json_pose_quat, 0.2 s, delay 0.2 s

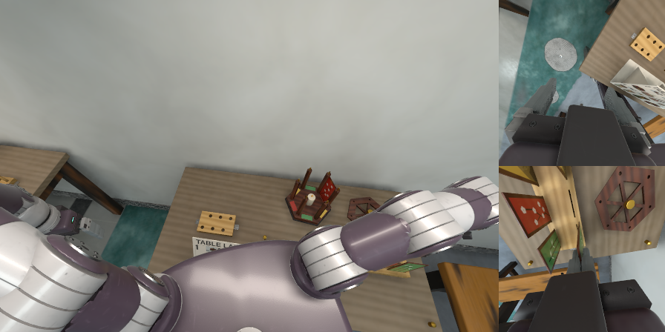R 109 -667 199, 0 -2 -100, 94 -34 1, 6. L 278 418 407, -1 0 -100, 0 -100 0, 94. Base. Camera 10 -17 1019, 55 -12 -83, -21 -98 0
{"right": {"position": [0.109, -0.667, 0.199], "rotation": [0.010, 0.819, 0.574, -0.004], "gripper": 0.006}, "left": {"position": [0.278, 0.418, 0.407], "rotation": [0.002, 1.000, 0.000, -0.004], "gripper": 0.094}, "base": [0.000, 0.000, 0.000]}

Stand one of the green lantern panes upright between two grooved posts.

{"right": {"position": [0.177, -0.620, 0.279], "rotation": [0.004, 0.825, 0.565, 0.000], "gripper": 0.000}, "left": {"position": [0.279, 0.418, 0.407], "rotation": [0.003, 1.000, 0.000, -0.004]}}
